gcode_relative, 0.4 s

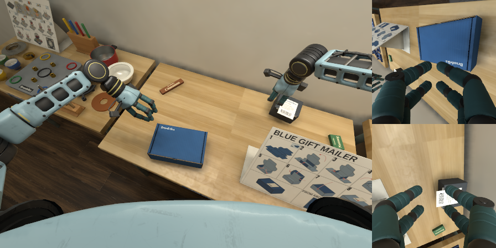R 540 -380 227, 24 -16 -96, 81 -51 29, 35, tips 19 -26 131, 19 25 131, -19 25 131, -19 -25 131. L 447 132 233, -19 -62 -76, 22 73 -65, 6, tips 18 11 131, 19 -11 131, -19 -11 131, -19 11 131. Base. Head 0 60. Camera 121 -1 737, 49 0 -87, -1 -100 0

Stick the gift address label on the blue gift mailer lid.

T1 G91 G1 X-6.0 Y-73.7 Z-46.7 A-2.3 B-4.0 C0.0 S34.8
T2 G91 G1 X0.0 Y-0.4 Z0.1 A0.0 B0.0 C0.0 S6.7
